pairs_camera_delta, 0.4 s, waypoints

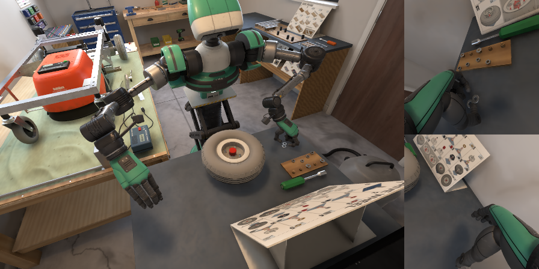R -166 160 571, 7 73 68, 73 43 -53, 95, tips 15 -8 124, 21 102 126, 4 102 125, -12 103 122, -27 100 104. L 392 47 898, 7 73 68, -81 -35 46, 15, tips 17 -26 106, 18 -68 108, 6 -43 74, -10 -40 66, -22 -39 59. Base. Camera 690, -7 -72 -69

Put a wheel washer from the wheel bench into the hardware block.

R: position x=+0 y=-1 z=+0 grip=+1 thumb thumb_x=+0 thumb_y=-1 thumb_z=+0 index index_x=+0 index_y=+1 index_z=-1 middle middle_x=+0 middle_y=+0 middle_z=+0 little little_x=+0 little_y=+1 little_z=-1 | L: position x=+1 y=+12 z=+11 grip=-1 thumb thumb_x=+0 thumb_y=+0 thumb_z=+0 index index_x=+0 index_y=+0 index_z=+0 middle middle_x=-1 middle_y=+0 middle_z=+0 ring ring_x=-1 ring_y=+0 ring_z=+0 little little_x=+0 little_y=+0 little_z=-1 | base forward=+0 left=+0 turn_left=+0.0
